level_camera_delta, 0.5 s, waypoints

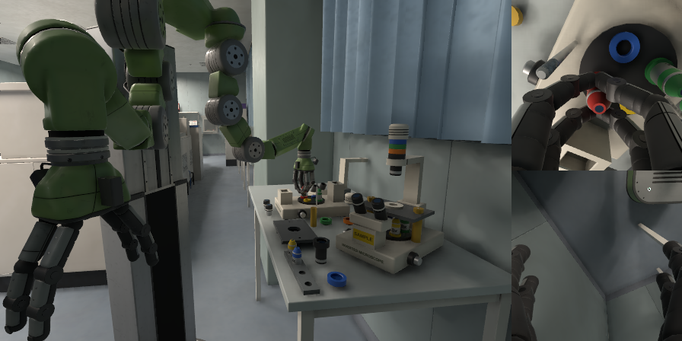R -199 188 301, 0 100 0, 38 0 93, 126, tips 18 -74 147, 18 74 147, -18 74 147, -18 -74 147. L 213 300 1185, 0 100 0, 59 0 -81, 0, tips 19 4 145, 18 -6 146, -18 -5 146, -18 5 146. Base. Camera 1195, 0 17 99, 100 2 0

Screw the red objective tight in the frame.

R500500500 L500500499500548499500t499486492i500523486m500524486r500475485 B500500500
